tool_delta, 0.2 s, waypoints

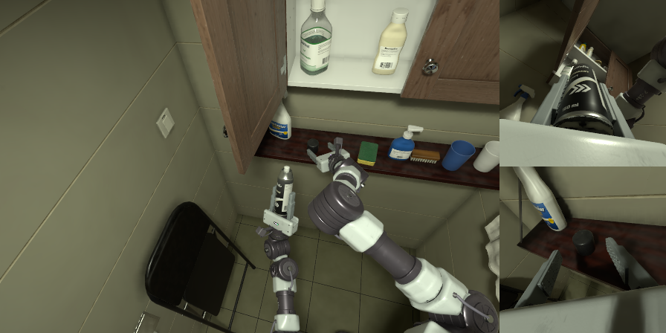R 169 874 708, -27 42 87, 96 1 29, 78. L 13 742 447, 17 -86 48, 79 -18 -59, 49. Camera 2020, -10 80 59, 99 13 0

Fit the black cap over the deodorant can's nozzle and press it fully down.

R497501504499501500500 L501501501500500500491
